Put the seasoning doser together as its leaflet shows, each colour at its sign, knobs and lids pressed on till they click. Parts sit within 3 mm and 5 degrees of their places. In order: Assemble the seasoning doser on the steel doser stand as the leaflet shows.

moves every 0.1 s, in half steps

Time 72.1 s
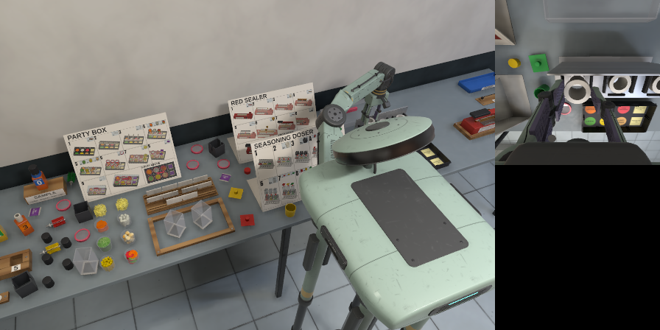C547 R643789603500600500594500535046e580738539

R500534500e493504500
R499530502e493504500
R500524500e494506501
R500514500e494508501
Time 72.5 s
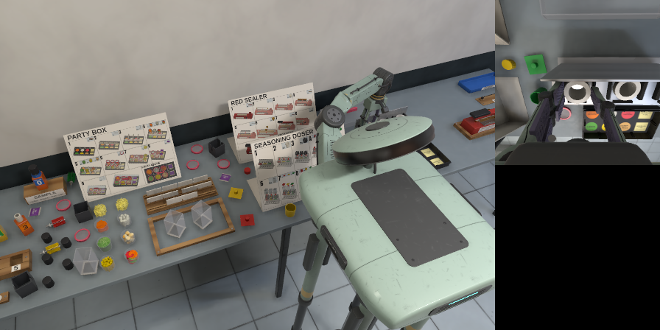C547 R643795603500600500594500535046e579740540

hold
hold
R500500500500500500512
R500500500
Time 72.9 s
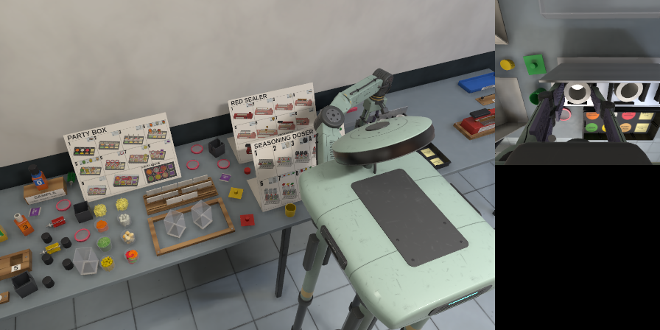C547 R643796603500600500594500535047e579740540

hold
hold
hold
hold
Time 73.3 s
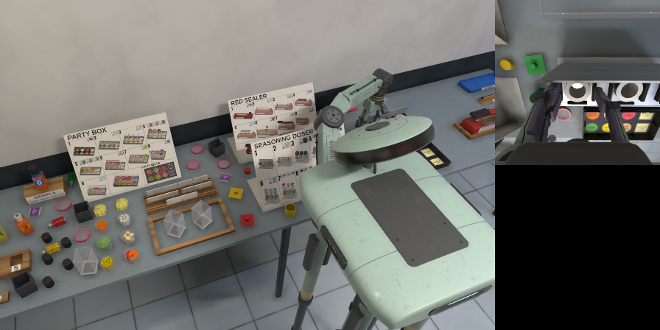C547 R643796603500600500594500535058e579740540

R500480500500500500512
R497460498
R479442492502502501500
R456438484502504501500
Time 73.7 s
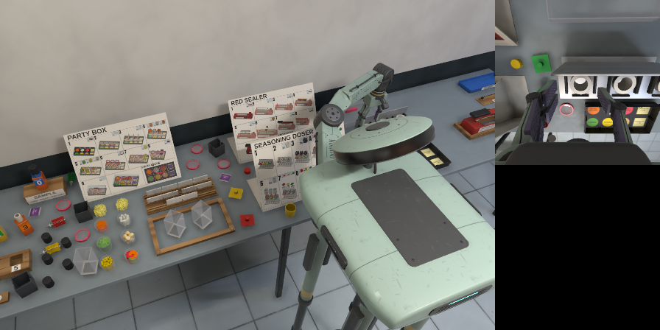C547 R640787602499600500594501534070e578737539

R432444477502504501500
R414458472500506500500e406476482
R404470469500506500500e395488480
R402478468502506501500e397504481
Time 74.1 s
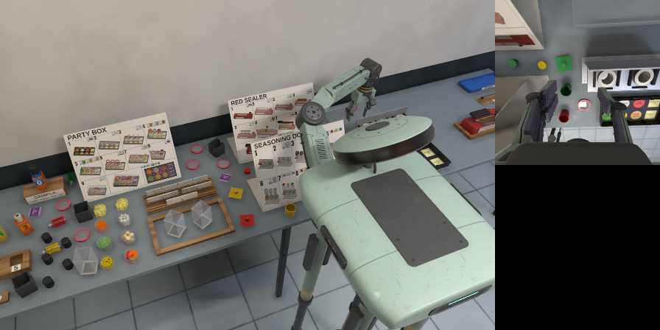C547 R622778595499600502595500531070e559732535

R401484467502508501500
R401488467500508500500
R396492466499506502500
R401494467499506502500e416494453
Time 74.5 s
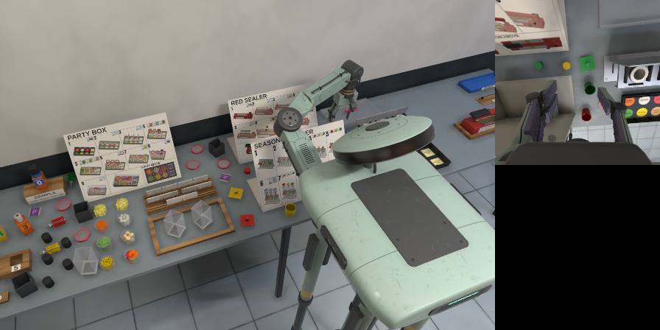C547 R601776588499600504597500526070e538732527

R410496470500506500500
R421498472502506501500
R442500480
R465500488499502502500
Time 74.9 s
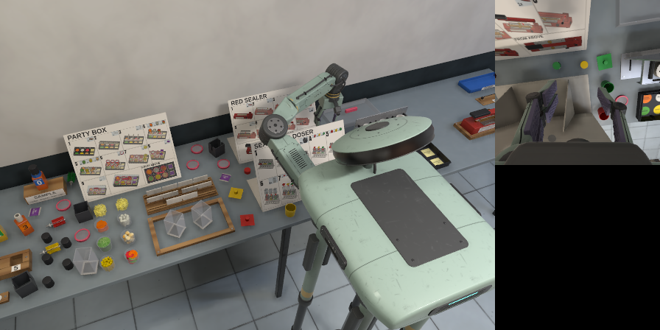C547 R586775582499600505597500522070e524732518

R484500495
hold
hold
hold
B500501500
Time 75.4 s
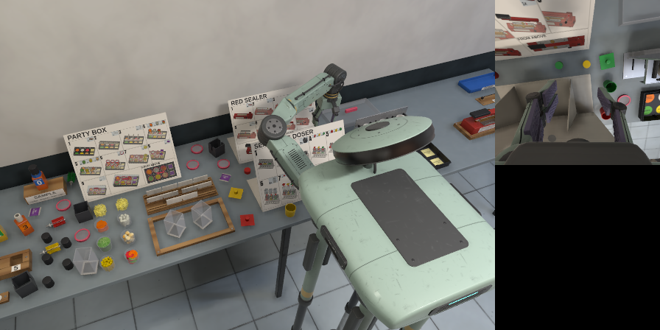C547 R585775582499600505598500522070e523732517

B500504500
B500508500
B500512500
B500516500
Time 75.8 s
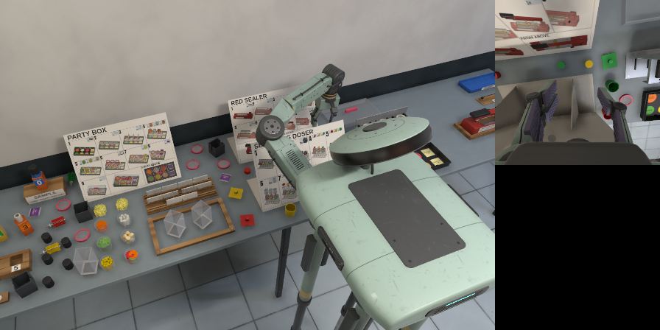C547 R583775581498600505598501522070e520732516

B499520500
B499523500
B499526500
B500530500
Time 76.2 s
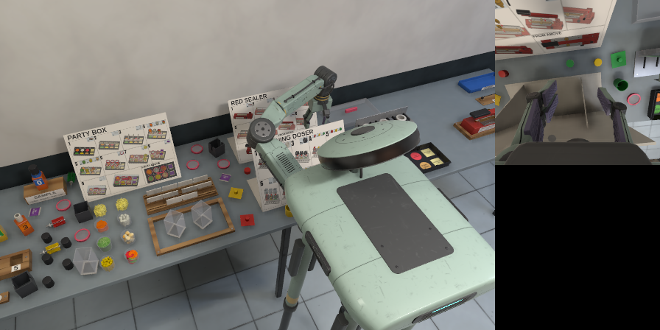C547 R574775577498600505598501522070e512732512

B500533500
B499536500
B499538500
B499540500
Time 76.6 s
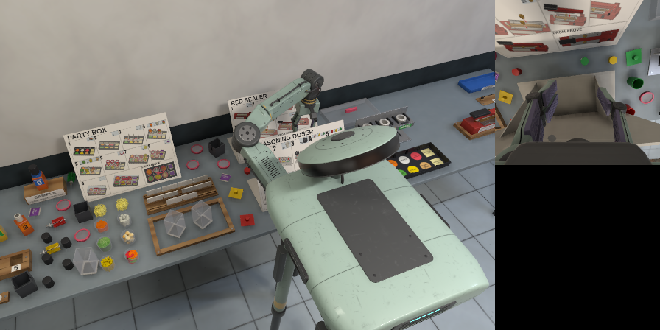C547 R560775572498600505598500522070e498732507

B499542500
B499544500
B499545500
B499545500
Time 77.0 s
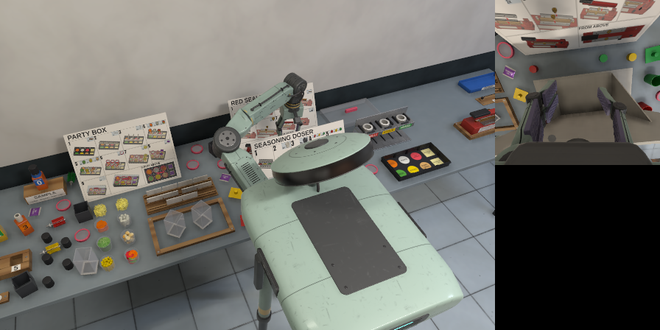C547 R543775565498600505598500522070e481732500

B499546500
B499546500
B499545500
B499544500
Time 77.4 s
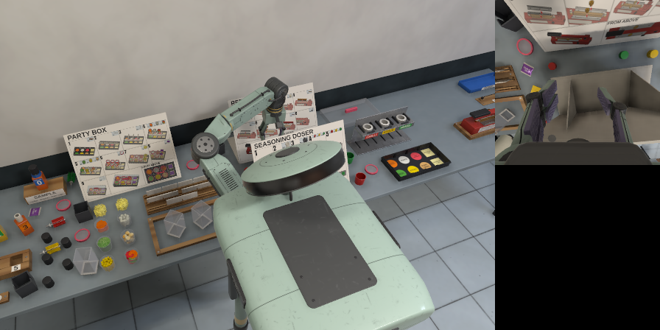C547 R525775558498600505598500522070e462732493

B499542500
B499541500
B499539500
B499537500
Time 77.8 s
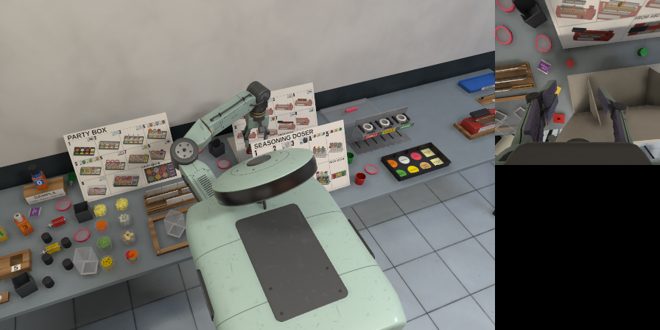C547 R508775551499600505598500522070e446732486

B500535500
B500532500
B499529500
B499526500
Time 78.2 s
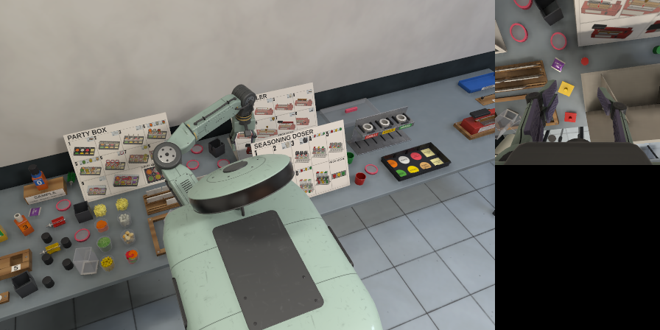C547 R496775546499600505598500522070e433732481

B499522500
B500518500
B500514500
B500511500
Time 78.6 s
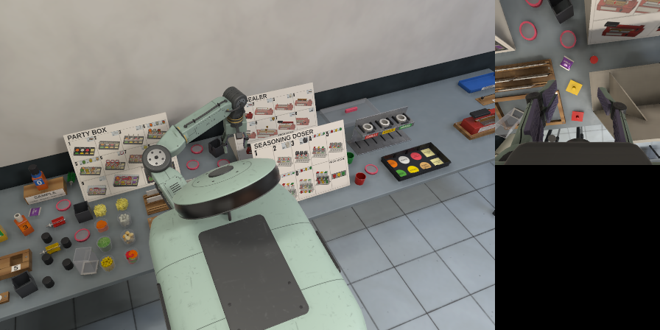C547 R488775543499600505598500522070e426732478

B500506500
hold
hold
hold
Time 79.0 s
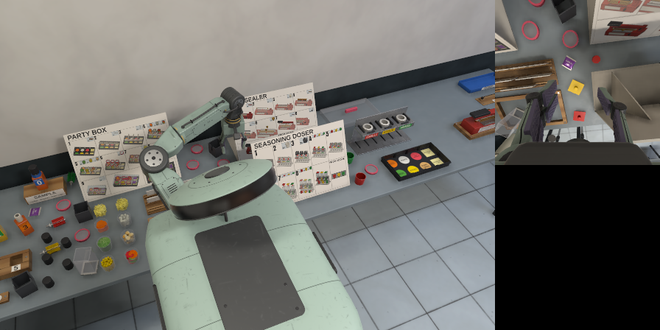C547 R487775543498600505598500522070e424732478

hold
R497500498
R481502488500504500500
R460506473500510500500
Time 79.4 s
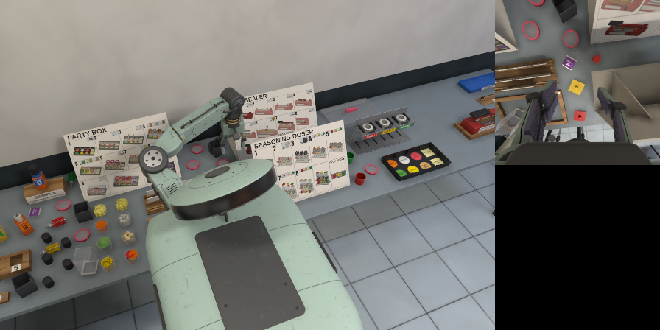C547 R485775542498600505598501521070e423733477

R433508456500516500500
R414510445498520499500e429516432
R406512439498522499500e426518421
R405512437497522501500e430524419
